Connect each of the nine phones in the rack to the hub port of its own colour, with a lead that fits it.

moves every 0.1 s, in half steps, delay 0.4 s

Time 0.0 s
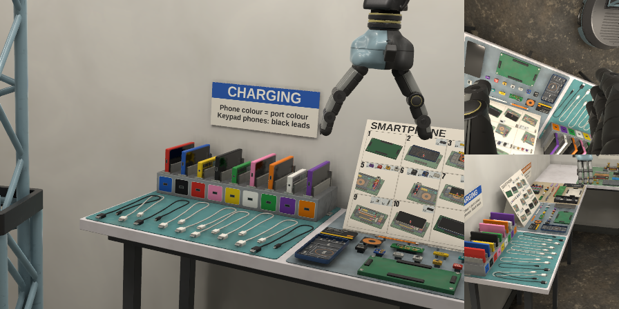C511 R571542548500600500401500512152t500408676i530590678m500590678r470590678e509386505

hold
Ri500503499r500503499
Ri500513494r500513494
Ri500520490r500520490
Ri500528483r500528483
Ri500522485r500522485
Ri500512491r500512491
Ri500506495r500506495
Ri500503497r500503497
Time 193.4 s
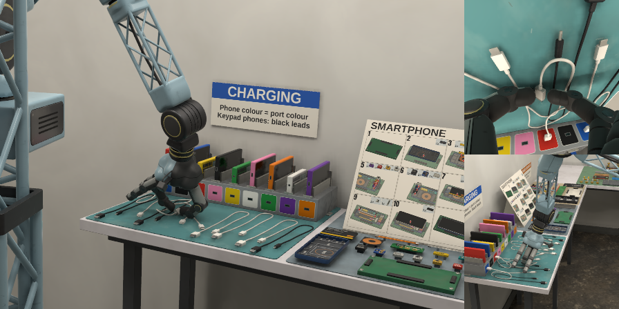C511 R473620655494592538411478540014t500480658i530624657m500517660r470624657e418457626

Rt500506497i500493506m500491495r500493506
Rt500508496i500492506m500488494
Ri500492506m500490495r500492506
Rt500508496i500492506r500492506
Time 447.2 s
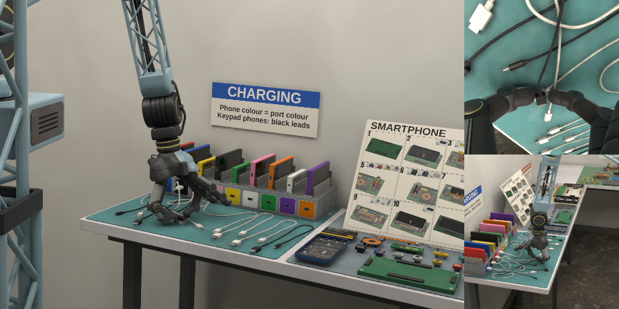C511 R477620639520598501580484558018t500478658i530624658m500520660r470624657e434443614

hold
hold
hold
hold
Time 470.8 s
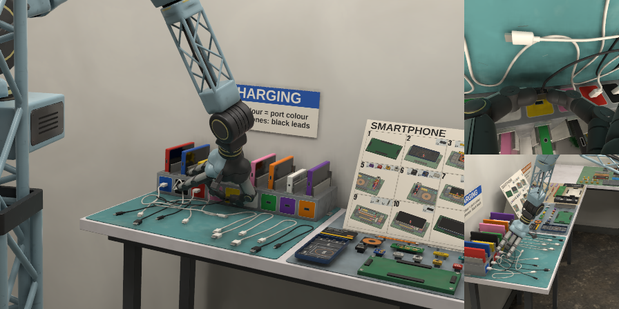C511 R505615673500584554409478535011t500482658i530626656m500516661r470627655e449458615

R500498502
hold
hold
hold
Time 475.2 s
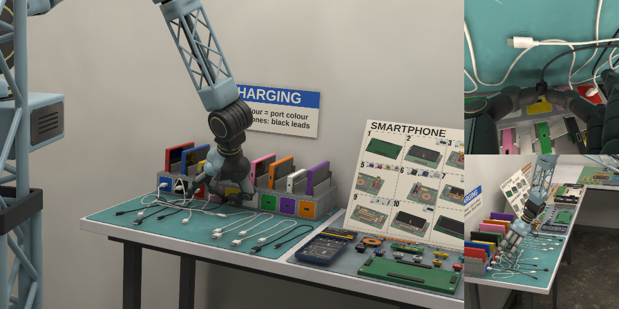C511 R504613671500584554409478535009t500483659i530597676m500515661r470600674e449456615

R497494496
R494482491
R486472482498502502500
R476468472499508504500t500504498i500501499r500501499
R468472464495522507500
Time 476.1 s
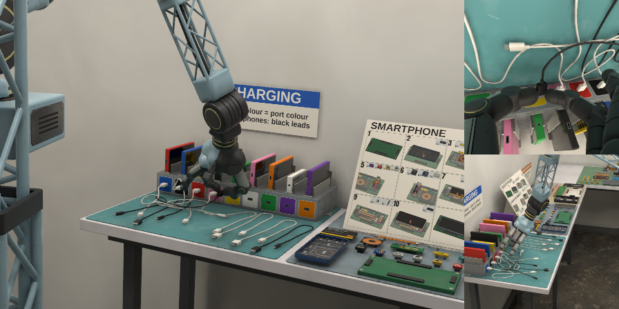C511 R499607665502585552413476542009t500483659i530598674m500515661r470598674e445447612

R460494467494558520500t500507496i500497502m500489494r500497502
R463494469494558518500m500488494
R461498469494558518500t500508495i500498501m500487493r500498501
R461498471495558517500m500488493
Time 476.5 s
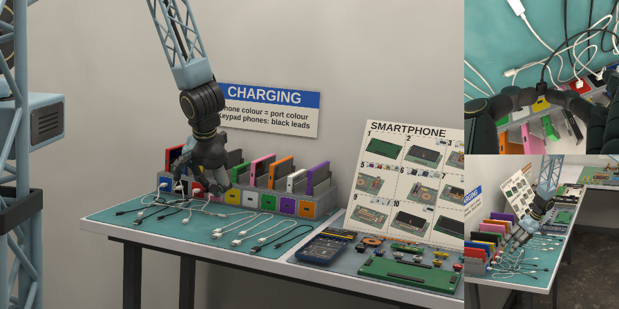C511 R490604657510589545441469574009t500483659i530598675m500515661r470598675e439438608

R463500471497558517500i500499500
R466500473497560515500i500499500
R464500475497560515500
R464500475497560515500
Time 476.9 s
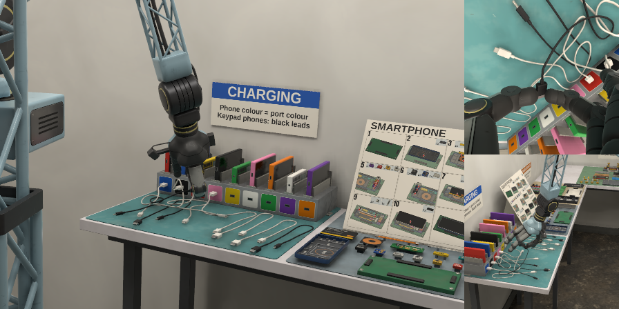C511 R482604650516592537483466592009t500483659i530596676m500515661r470595676e435433606

R466500476497560515500
R467502478499562513500
R469504478499562513500
R469504480499562513500
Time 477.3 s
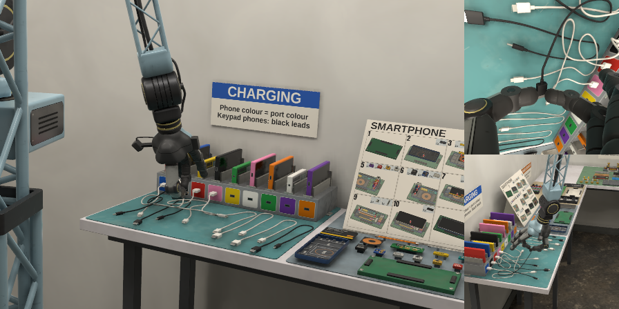C511 R476604645520594529524467591009t500483659i530594676m500515661r470595676e432430605

R472502481498562511500
R470504482498562509500
R468504484496562509500
R472504483496564509500
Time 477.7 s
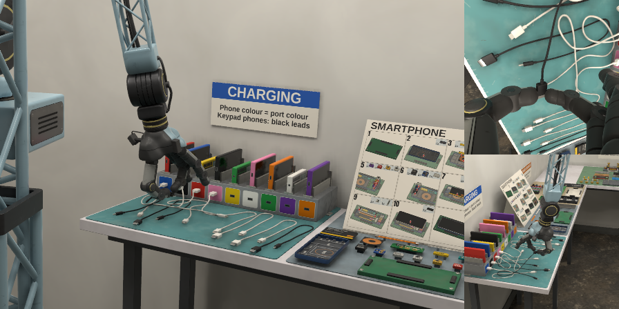C511 R468604640521596517570473566009t500483659i530594676m500515661r470595676e426428605

R474506485496564509500
R473508487495564507500
R475506487495564505500e472512514
R477506488493564504500e473514516
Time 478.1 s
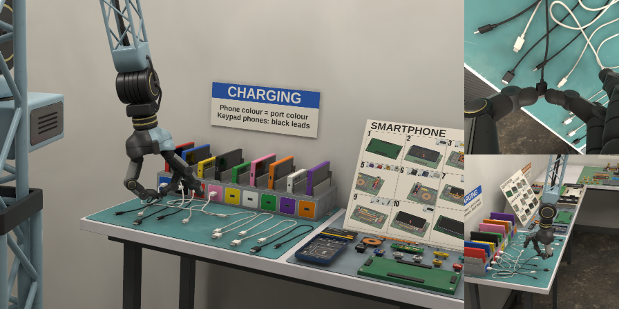C511 R462605636519598505595480525009t500483659i530594676m500515661r470595676e420429607

R479508490493564504500
R480512492490564502500
R480514492490564502500
R482514494490562500500
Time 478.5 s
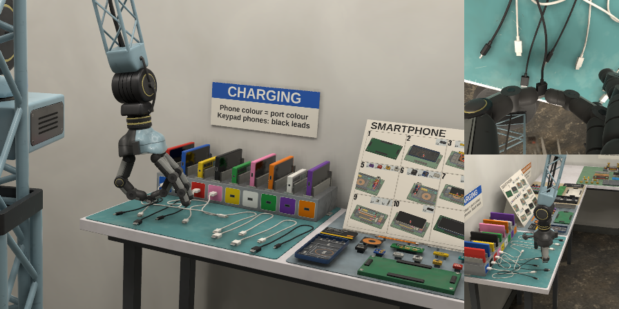C511 R456607632514599494596484478009t500483659i530594676m500515661r470595676e414431610

R487516495487556499500
R489518498490542500500
R494518499494526499500
R502514498
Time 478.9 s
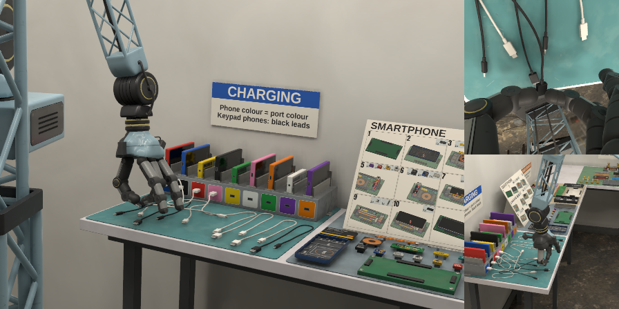C511 R452609631507598482575483436009t500483659i530594676m500515661r470595676e408437616

R500508500498490500500
R500504500500474500500t500506497m500491496r500499500
R500504500500462498500t500505497m500492496
R502506498500458498500t500506497m500491495
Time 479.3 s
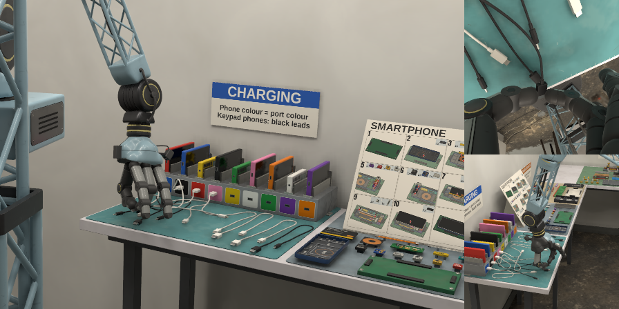C511 R450613630503597475559479422009t500483659i530594676m500515661r470595676e405443620

R500506500500456498500t500506496m500490494
R500506500500456498500t500507496m500489494r500501500
R500506500500456500500
R502506498500460500500m500488494
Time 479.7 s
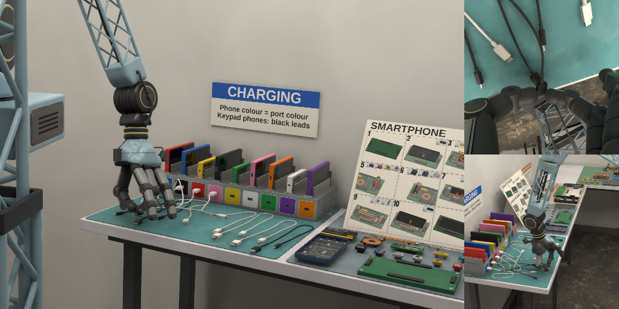C511 R450614630508597476574478436009t500483659i530594676m500515661r470594676e403443620

R502504500500468498500
R500502500500480498500
hold
Rt500506496m500490494
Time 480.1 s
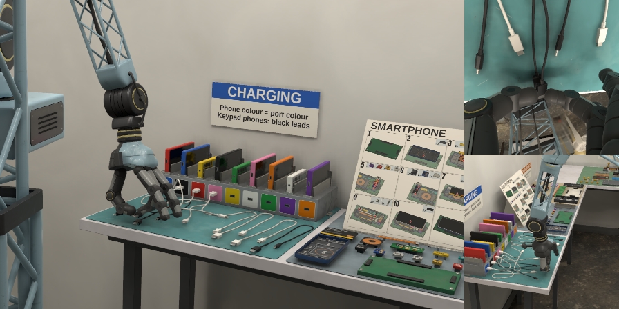C511 R451616630516597480590477464009t500483659i530594676m500515661r470595676e401443620

Rt500504497m500493496
Rt500504498i500503499m500494497r500503499
R500500500500500498500i500506497r500505497
R500504500497500495500i500506497r500506497
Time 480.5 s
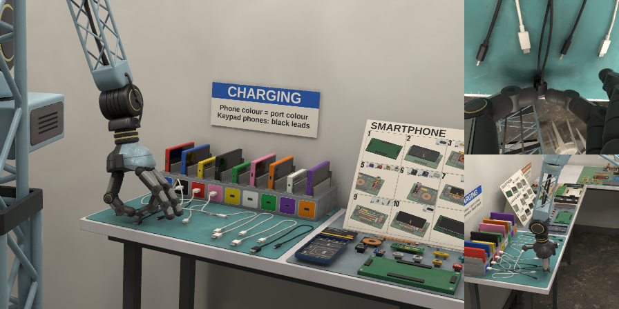C511 R451616630519596481594476476009t500483659i530594676m500515661r470595676e400443620

R496506501494500493500i500505498
R494508501492500491500
R498506500494500489500
R498506502494500491500
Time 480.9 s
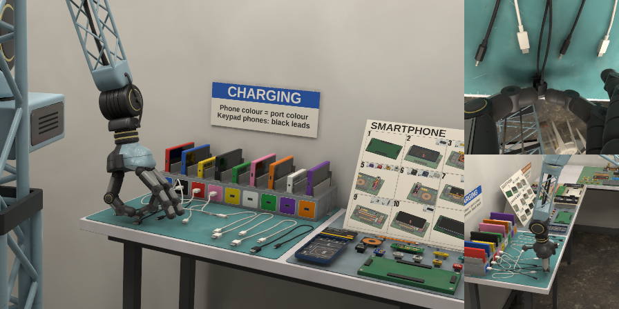C511 R451616630521596481594475476009t500483659i530599674m500515661r470599674e397444621

R498504500494500493500
R500504500
Ri500501499r500501499
R500502500
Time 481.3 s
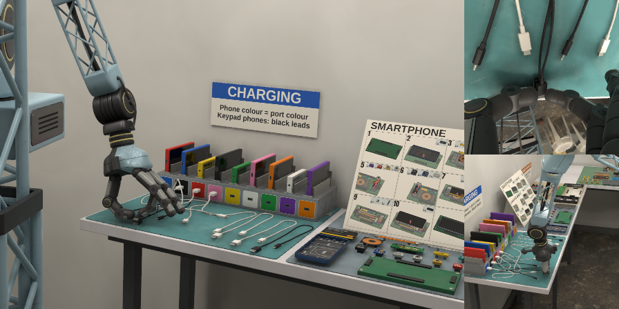C511 R450618630527593476592468477009t500483659i530602673m500515661r470601673e388449623

hold
hold
hold
hold
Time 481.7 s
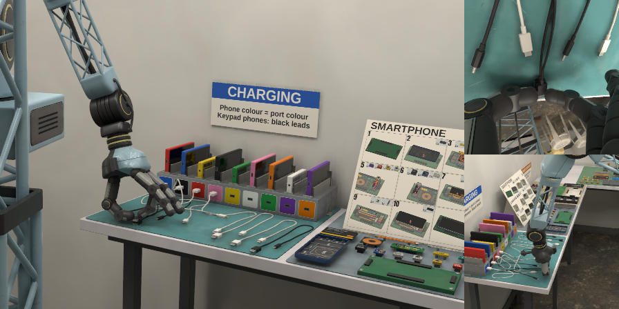C511 R450618630528593475591466477009t500483659i530602673m500515661r470602673e385451624

hold
Rt500503498i500499500m500495497
Rt500501499i500499500m500498499
Rt500499500i500501500m500501500
Ri500501500
Rt500498500
Rt500497500i500504497m500503500r500505497
Rt500496499i500513492m500505499r500512493
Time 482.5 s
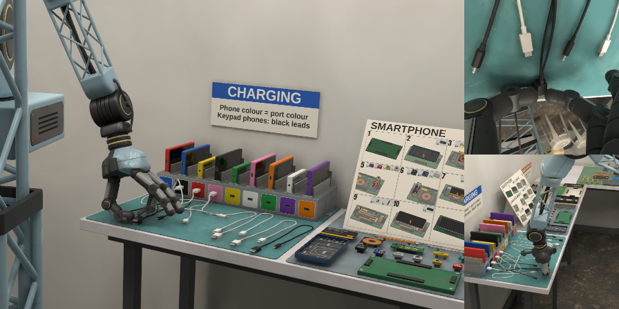C511 R450618630528593475591466477009t500483659i530602672m500515661r470602672e385451624

Ri500516489m500504499r500517489
Ri500514490r500515489
Ri500506495r500510492
Ri500505496r500506495
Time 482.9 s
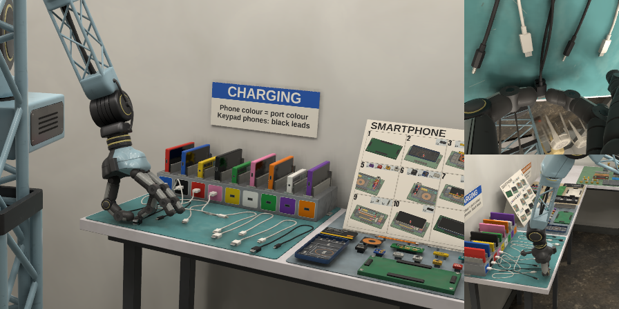C511 R450618630528593475591466477013t500481659i530605671m500517661r470604671e385451624

Ri500505496r500504497
hold
R500500500496500503500
R502500502491500508500
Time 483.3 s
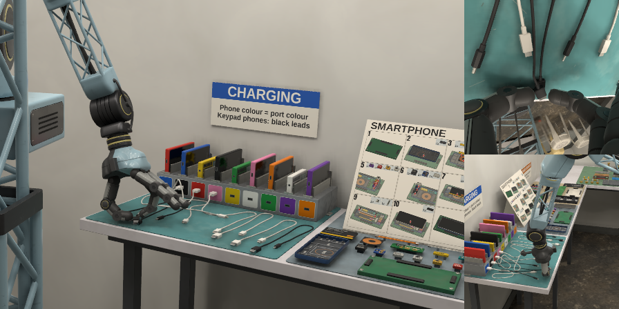C511 R450618630528593475591466477018t500478658i530620661m500520660r470621659e385451624

R505500503486502513500i500501499
R507498503483502516500
R505498505481502518500e563510507
R505500505479502519500
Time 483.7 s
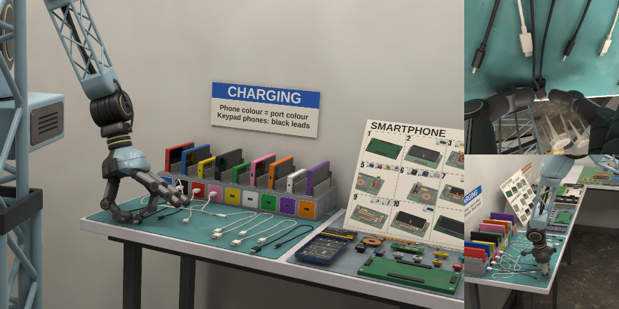C511 R450618630527592473592467478018t500478658i530624658m500520660r470625657e387451624

R505502503479502519500
R505502503481502516500
R505500503484500514500
R505500503488500511500
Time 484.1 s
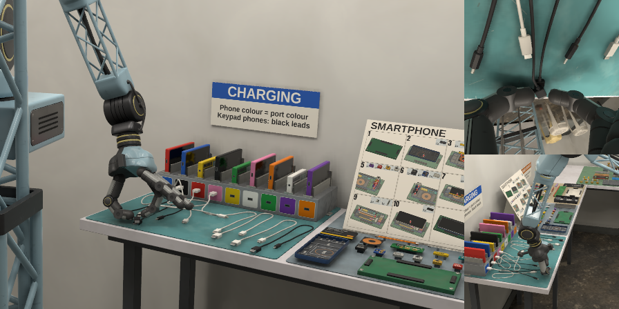C511 R451618631516591461595475481018t500478658i530625657m500520660r470625657e399454626

R502500500493502508500
R500500500497502505500
R500500500498500502500
hold
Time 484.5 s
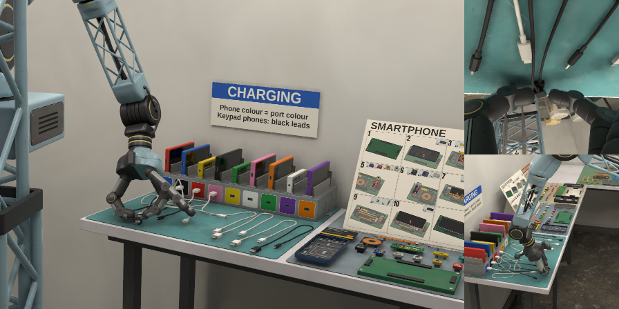C511 R452618632506586450597484483018t500478658i530625657m500520660r470625657e407459628

hold
hold
R500498498502494500500
R500498498502486500500
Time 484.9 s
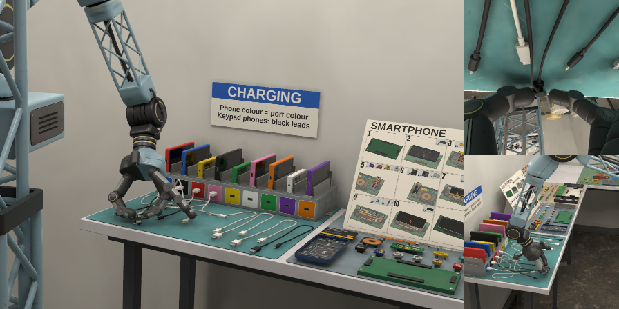C511 R452618631503585447597486483018t500478658i530625657m500520660r470625657e409460628

R497498496504480499500
R498500498506474499500
R497500496506470499500
R499500496506468499500
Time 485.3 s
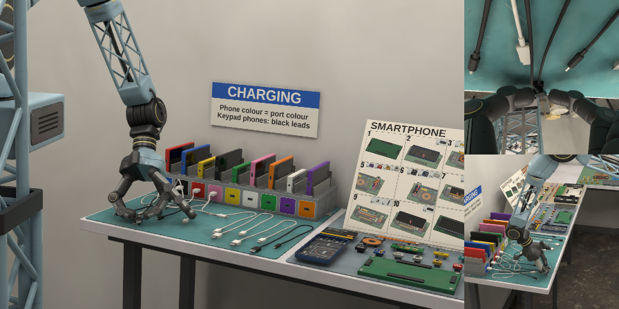C511 R452618631504585448598486486018t500478658i530625657m500520660r470625657e407459628

R499498496506470499500
R499498496506472499500
R499500494506476499500
R497500496504482499500
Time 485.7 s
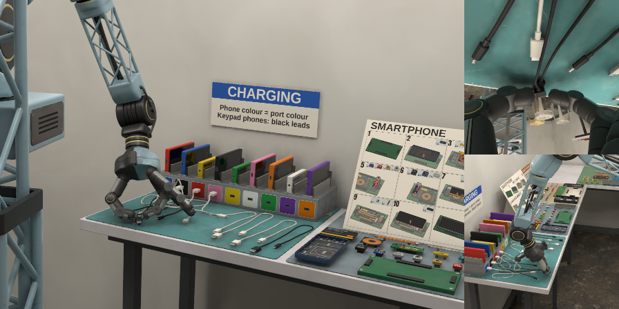C511 R452618631515587453599486505018t500478658i530625657m500520660r470625657e402455627

R500498498504488499500
R502498500502494500500
hold
R500500500
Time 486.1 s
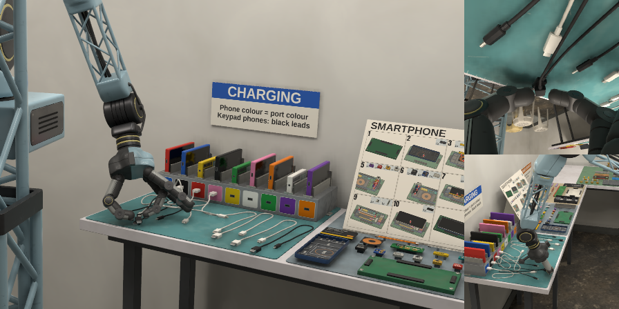C511 R452618630524589461596485524018t500478658i530625657m500520660r470625657e397453625

hold
hold
R500502498500498500500t500498500m500502500
R498502498502496500500
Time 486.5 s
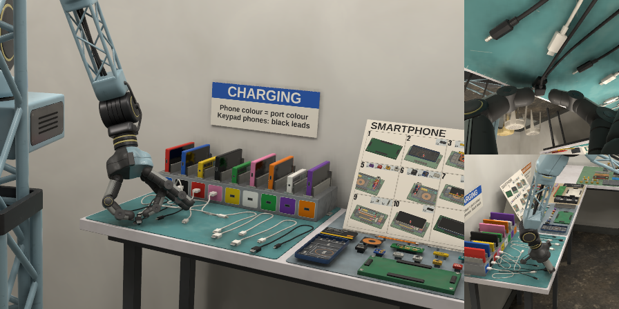C511 R452618630525589463595484527018t500478658i530625657m500520660r470625657e396452625

R497502496502496500500
hold
R500502498
R500504500
R500506500
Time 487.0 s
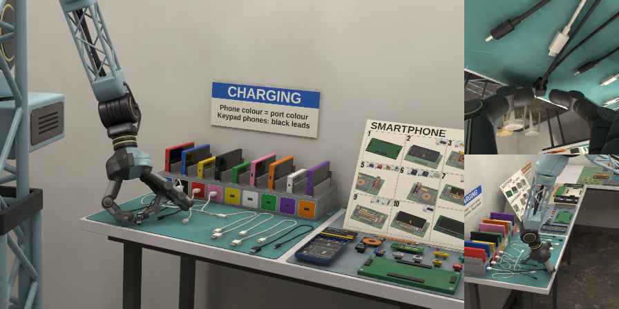C511 R452618630526589463594484529021t500477658i530625657m500521660r470625657e395452625

R500506500
R500506500
R500504500
R500504500
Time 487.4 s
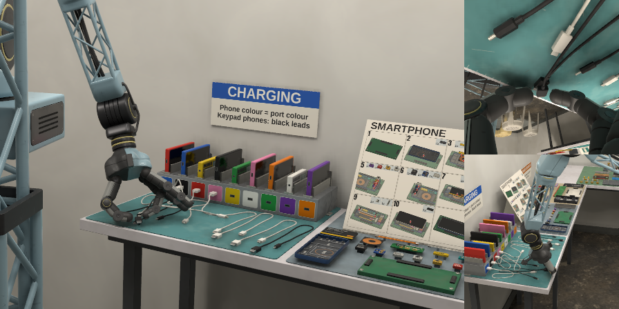C511 R451619629526589464594484529022t500476658i530625657m500522660r470625657e395453625

hold
hold
hold
Rt500500501
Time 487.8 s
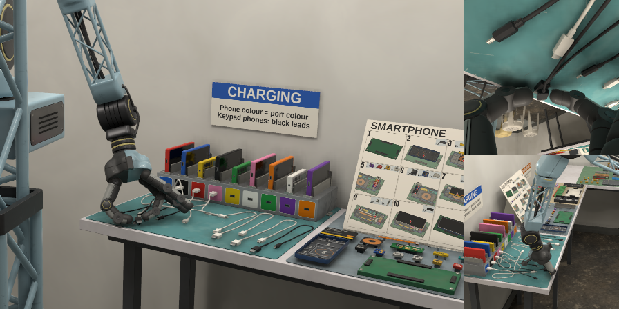C511 R451620630526589464594484529022t500476658i530625657m500522660r470625657e395453626

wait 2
R504502499t500504501m500496500
Rt500505500m500495500
R504502501500498500500m500495500
Rt500504500m500496500
R502500500500500500500t500501499i500499501m500495497r500499501
Rt500507495i500495504m500485491r500494505
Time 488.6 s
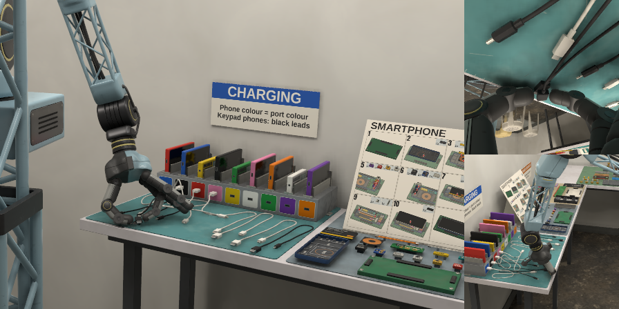C511 R452620630526590464594484529017t500479658i530625657m500519660r470625657e396453626

Rt500512492i500493506m500478486r500493506
Rt500508495i500493506m500485492r500492506
Rt500506498i500492506m500490496r500492506
Rt500504498i500492506m500492497r500492506
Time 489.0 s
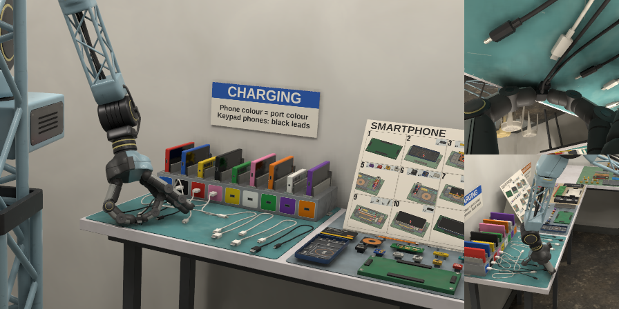C511 R452620630526590464594484530012t500481658i530624657m500516660r470624657e396453626

Ri500492506m500493497r500492505
R500496500t500504498i500492505r500492505
R500494500t500503498i500492505m500493497r500492505
R500490500i500493504m500494497r500492505
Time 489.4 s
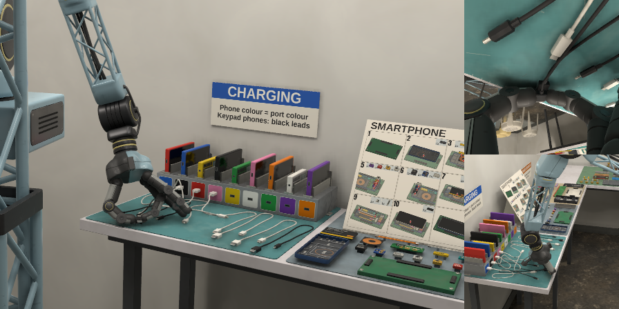C511 R452620630526590464594484530011t500481657i530614666m500515660r470613666e396454626

R500490500t500503499i500493504r500492505
R500490500r500493504
R500492500i500495502m500495498
R500494500r500498501
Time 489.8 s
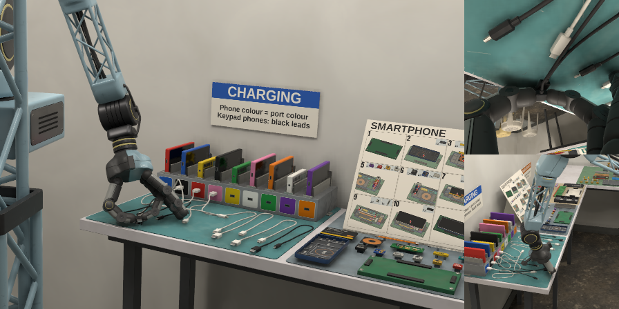C511 R452619630526590464594484530011t500481657i530605672m500515660r470604672e396453625

Ri500497501
Ri500496501r500499500
hold
hold
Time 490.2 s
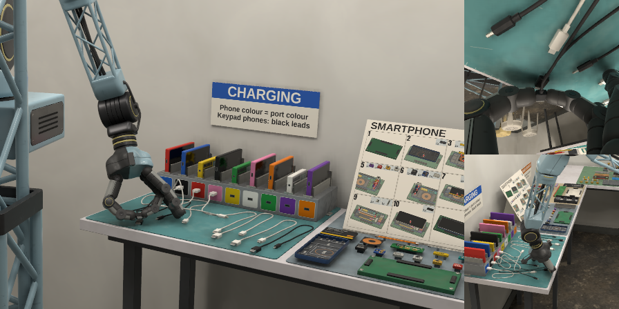C511 R452617630526590464594484530012t500481657i530598675m500515660r470597676e396451625

R500494502t500506497i500503499m500491495r500501499
R501486506t500509495m500486492
R504480507i500502500r500500499e509484492
R504478507t500509496i500499501m500485493r500499501
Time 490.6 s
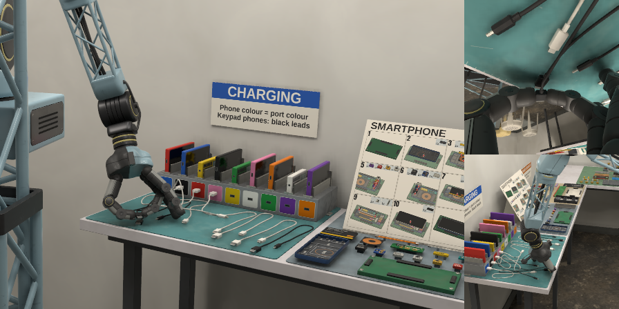C511 R452617630526590464594484530012t500481657i530594676m500515660r470596676e396451625

R506478507i500498501
R504478507i500498501r500499501
R503482505r500498501
R503488504
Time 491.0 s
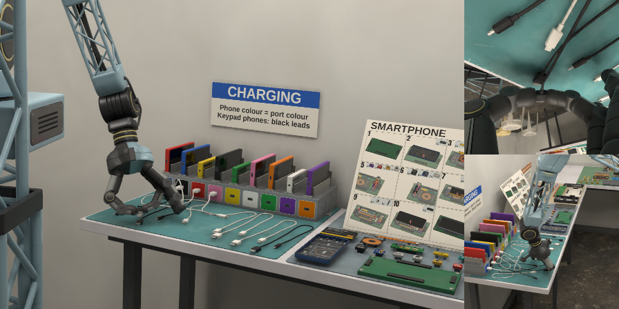C511 R453614631526590464594484530010t500482657i530597675m500515659r470596675e397448623

hold
hold
R500500500
hold
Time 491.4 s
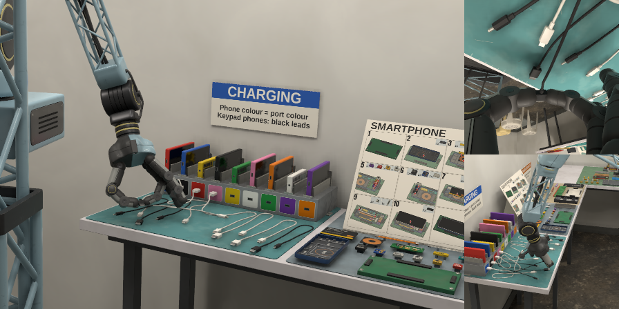C511 R453610632526590464594484530010t500482657i530595676m500515660r470595676e397445622

Ri500508496m500485492r500508496
Ri500519489r500519489
Ri500519489r500519489
Ri500518488r500518488
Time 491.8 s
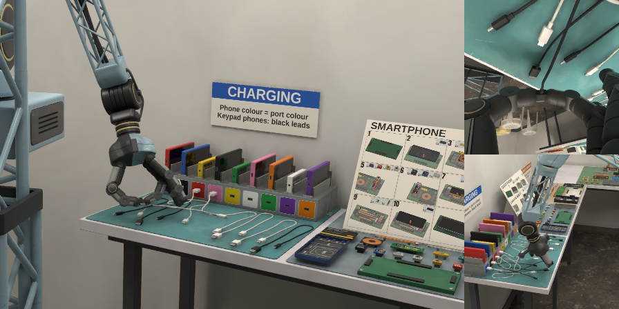C511 R453610632526590464594484530010t500482657i530595676m500515660r470595676e397445622

Ri500516487r500516487
hold
hold
hold
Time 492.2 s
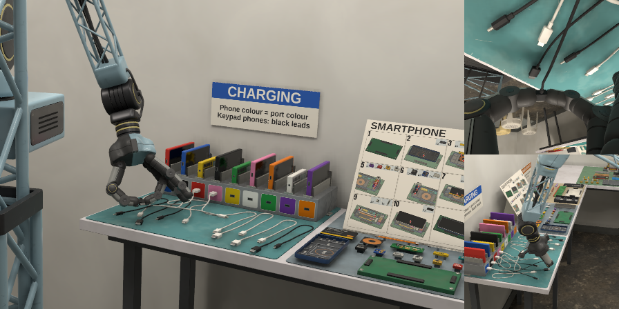C511 R453610632526590464594484530010t500482657i530615665m500515660r470615665e397445622

hold
hold
R505488505
R512478510500498502500
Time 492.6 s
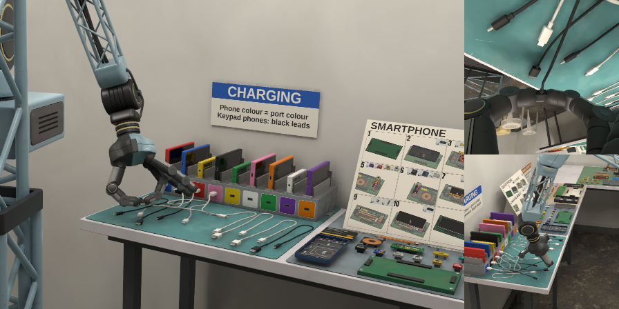C511 R453610632526590464594484530010t500482657i530626655m500515660r470626655e397445622

R521478514502484508500
R528486517503468514500
R535492521504454520500
R540494524507444521500
R542498526508438521500
